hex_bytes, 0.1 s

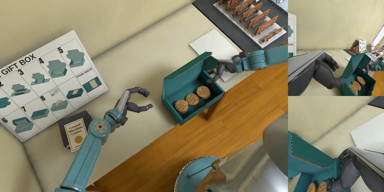R 195 853 467, -80 26 -55, -41 44 80, 41, tips 15 8 117, 15 85 118, 6 43 74. L -36 749 322, 85 49 20, 24 -2 -97, 34, tips 15 -22 124, 21 -70 125, 4 -71 125. Base. Camera 900, -6 91 41, 100 6 0

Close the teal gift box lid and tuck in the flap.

800800800800800800BA88008008008008008008008008008167BB7FB80C83D7D3A16800800800800800800800800800800800800
